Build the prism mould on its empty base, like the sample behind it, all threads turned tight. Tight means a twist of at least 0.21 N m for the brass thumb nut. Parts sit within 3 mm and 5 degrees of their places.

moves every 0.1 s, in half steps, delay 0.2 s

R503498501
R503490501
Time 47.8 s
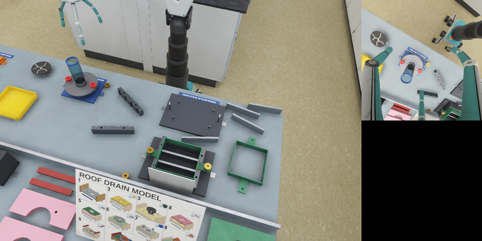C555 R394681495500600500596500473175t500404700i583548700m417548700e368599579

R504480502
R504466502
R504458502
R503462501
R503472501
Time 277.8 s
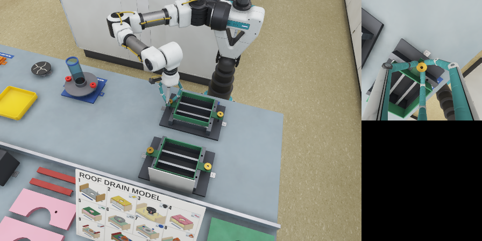C555 R495735437500600500518500598021t500483699i516505699m486512699e437678501

hold
Rt501523492i463500486m522469486
hold
Ri462501485m522468485
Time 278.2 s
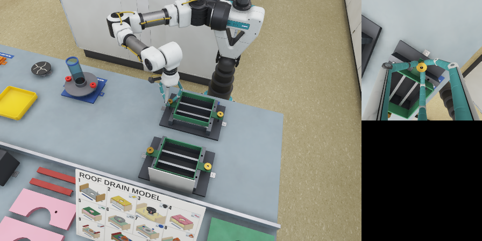C555 R495735437500600500521500598021t500483699i516505699m486512699e437678501

hold
R507496503500504500500t501522492i462502486m521467485
R507496503500514500500
R507496503500524500500
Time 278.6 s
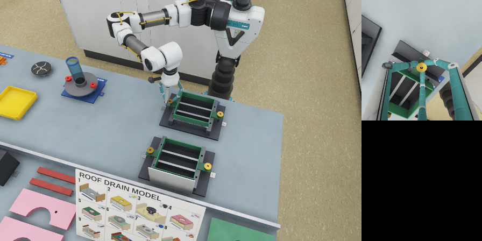C555 R495735437500600500521500598021t500483699i515505699m486511699e437678501

R505496501500530500500
R505496501500530500500
R505496501500522500500
Rt501522492m522467484
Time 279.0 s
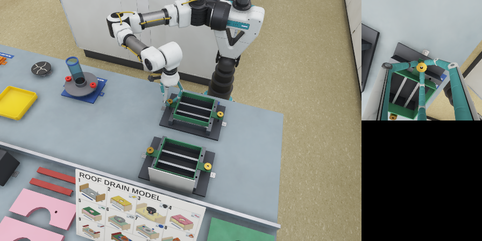C555 R495735437500600500533500594021t500483698i516505699m485510699e437678501

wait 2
Rt501517494i473496490m521479489
Rt500506498i490500497m506491497
Rt500499500i500501500m499500500
Rt500499500i500502500m498500500
Rt500499500i500503500m497500500
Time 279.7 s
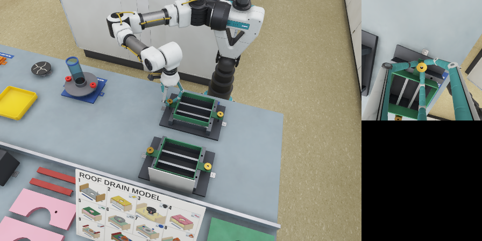C555 R495735437500600500539500592022t500483698i517504699m485511699e437678501

Rt500498500i500503500m498500500
Rt500495500i503505500m496502500
Rt500494500i504507500m496501500
Rt500496500i503507500
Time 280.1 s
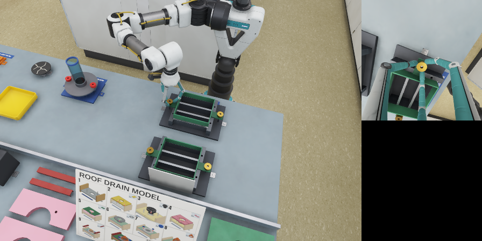C555 R496735437500600500540500592028t500480699i519505699m482512699e437678501

Rt500499501i501503501
Rm497500501
Rm496500501
Ri499500500
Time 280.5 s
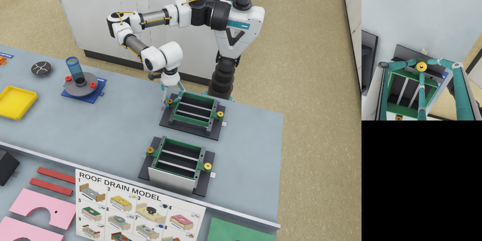C555 R496735437500600500540500592037t500475699i523513700m480512699e437678501

Rt500499500m496500501
Rm496500501
Rm495500501
hold
R504498502
R504498502498492501500m495500501
R504498502498456501500m494501501e500494504
R504496502500418500500
R504494502501390502500
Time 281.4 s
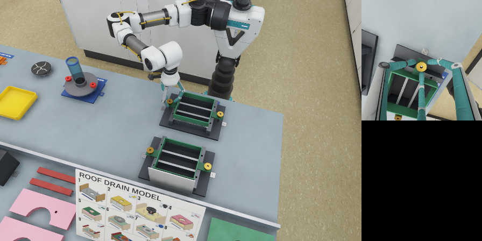C555 R496735437500600500537500593037t500474700i522513700m479511699e437678501

R503494501501380502500t500501500i499499500m500501500
R503496501500376500500t500506498i492495497m510496497
R503498501500376500500t500502500i498499500m504499499
R503502501500376500500t500505499i494497498m507497498e499500505
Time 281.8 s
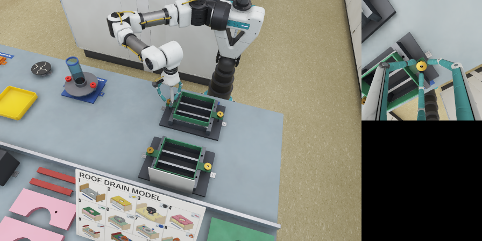C555 R496734437500600500473500596040t500475700i521512700m475513700e437677501

R503502501500382500500t500498501i503501501m499501501
R503500501500418500500
R504498502500458500500
R501498502
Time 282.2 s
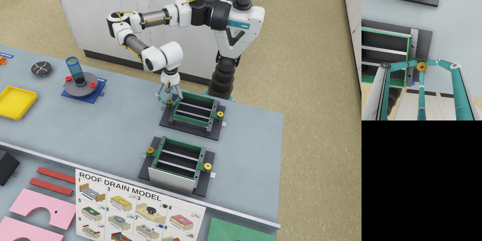C555 R496735437500600500413500549032t500477699i519511699m480511699e437678501

Rt500503500i498499500m502499500
Rt500505500i496497500m504498500
Rt500505500
Rt500505500i496498500m504498500
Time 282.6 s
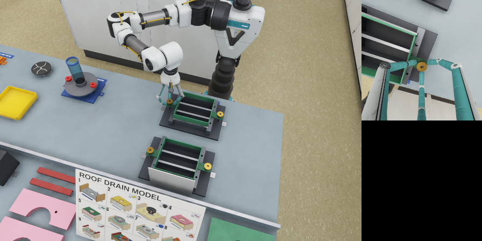C555 R496735437500600500410500544032t500478700i520511699m481511699e437678501

Rt500501500i499500500m504497500
Rt500505498i494496498m506496498
Rt500514495i482489493m517490493
Rt500522492i472484488m526485488
R504498502500502500500
R504496502500512500500t500521492i474484488
R504496502500524500500t500522492m525484488
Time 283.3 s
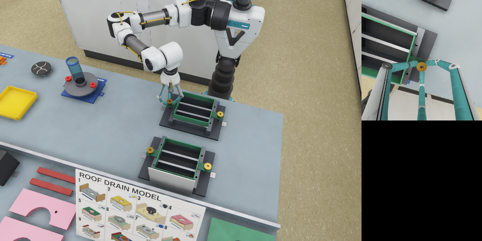C555 R496735437500600500410500544022t500482699i515509699m485509699e437678501

R503496501500534500500i473483487m525483488
R503496501498536501500t500523491i470483486m526481487
R503496501498538501500t500524491i468484485m525479487
R503496501500538500500m524478487
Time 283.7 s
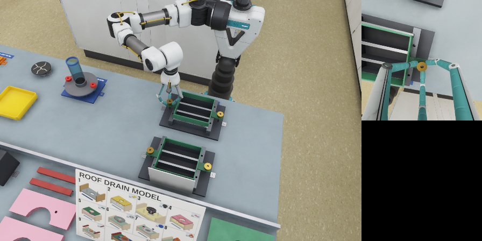C555 R496735437500600500419500559022t500483699i517507699m488512698e437678501

R502496499500538500500i467487485m522476487
R500496500500536500500i465488485m521475487
R499496498498526501500i464490485m521478488
hold
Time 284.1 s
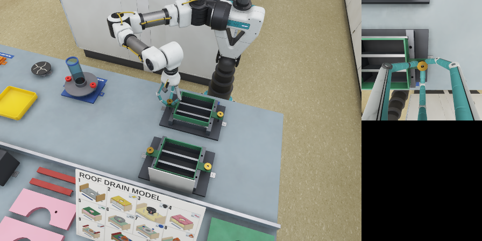C555 R496735437500600500434500575022t500483698i520505699m489510698e437678501

Ri462492485
hold
Ri461493485m520477488
R497496499500504500500
R497496499500510500500t501523492i460494485
R497496499500518500500
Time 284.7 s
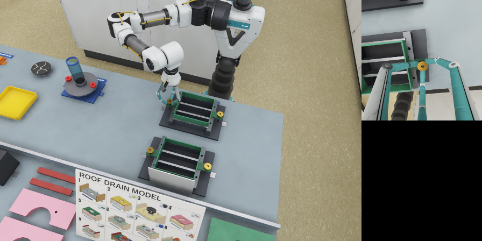C555 R496735437500600500438500578022t500484698i520505699m488510698e437678501

R498496501500522500500t501523492i460495485m520476489
R498496501500524500500t501522492i459496485
R497496502500518500500t501523491i459497484m519475488
Rt501522492i459497484m522473487
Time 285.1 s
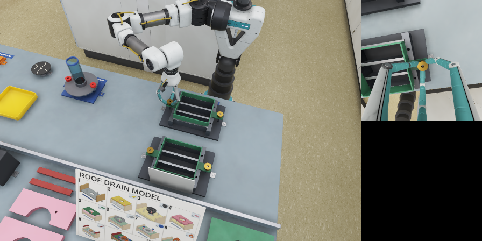C555 R496735437500600500443500582022t500484698i520505699m488510698e437678501

Rt501522492i461499485m523473486
R503498505
Rt501522492i461501485m524472486
hold
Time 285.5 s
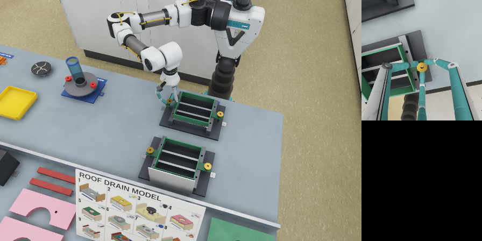C555 R496735436500600500450500586021t500484698i516504699m485510699e437678501

Rt501522492i461502485m523471486
R503498505501502502500
R503498505501510502500
R503498505501516502500
R503498505500522500500
R503498505500522500500t501522492m523470485
R503498505500518500500t501522492i461502485m522469485
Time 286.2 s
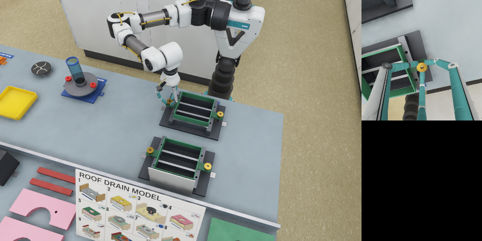C555 R496735436500600500453500588021t500484698i516505699m485510699e437678501

Rt501522492m522468485e499492505
Rt501522492
Rt501522493m522467485
Rt501522492
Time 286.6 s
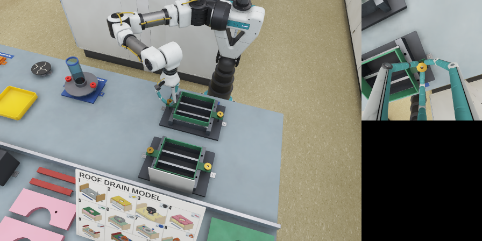C555 R495735436500600500462500592021t500484698i516504699m485511699e437678501

Rt501522492
Rt501522492m521466484
Rt501516495i472496490m521479490
Rt500506498i490500497m506491497
Rt500499500i500501500m499500500
Rt500499500i500502500m498500500
Rt500499500i500503500m497500500
Rt500498500i500503500m498501500
Rt500495500i503505500m496502500
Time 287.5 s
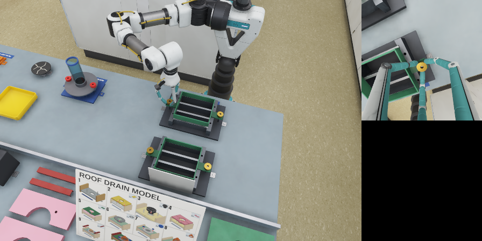C555 R496735437500600500463500593026t500481699i519504699m484512699e437677501

R504498502t500494500i503507500m496502500
Ri503507500m497501500
Ri501504500m498500500
Rt500500501m499499500
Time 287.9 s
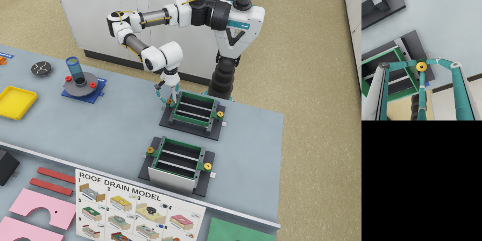C555 R496735437500600500463500593036t500475699i522510699m479513699e437677501

hold
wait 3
R503484501
R507470500500496500500t500501500i499499500m501500500
R521446496500488500500t500504499i496498499m505497499
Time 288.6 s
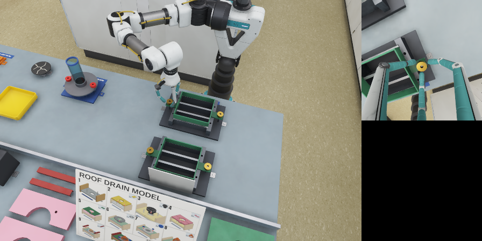C555 R496735437500600500463500593038t500475700i523513699m478513699e437677501

R543434490500476500500t500501500i499500500m501500500
R575436480500460500500
R601452474500444500500e543470413
R617472469501434502500t500499500e552462405
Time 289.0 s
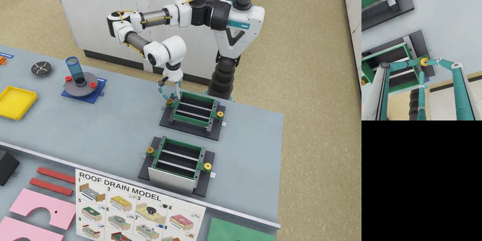C555 R500726436500600500455500589033t500477699i520512699m481511699e438675498

R623486468498430501500m499500500e561468404
R625494467500430500500e565480407
R625498467499430498500e574496406
R625500467500430500500e577498411
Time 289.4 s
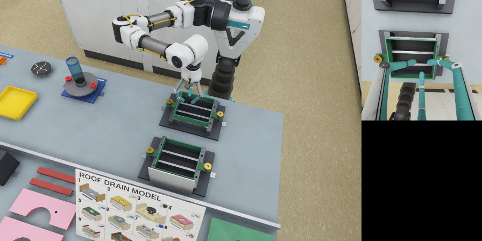C555 R520721430499600500423499564036t500476700i521512699m479512699e448668480

R623502468499430498500
R618508471499434498500
R606518474499440498500
R579528480500454500500
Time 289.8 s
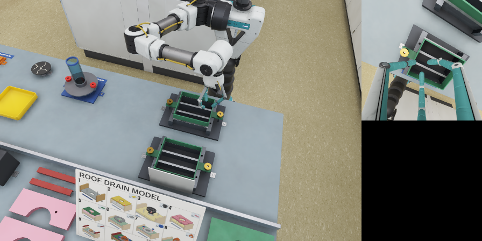C555 R542722424499600500403499526036t500476699i521512699m479512699e462667463

R551534488500470500500
R526528496
R509520499499494498500
hold
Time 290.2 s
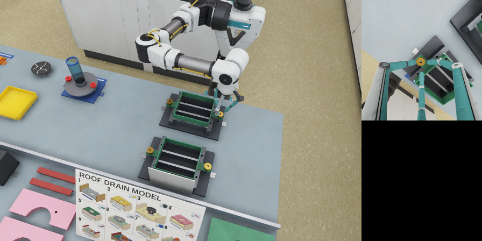C555 R555727420499600501400499500036t500476699i521512699m479512699e474669454

hold
hold
R504498502
hold
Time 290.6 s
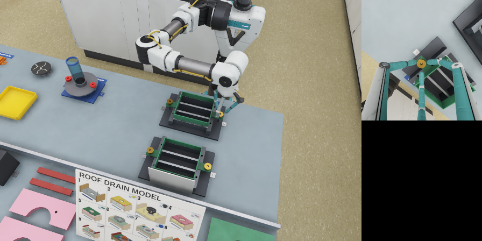C555 R555729420500600500400500498036t500476699i521512699m479512699e475671453

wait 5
R503506501498506501500t500502500i498499500m502499500
R503516501498512501500t500506498i493496498m508496498
R504524502500518500500t500501500i500500501m501500500
R502526503500520500500t500498501m498501501
R502522503500516500500m496502501
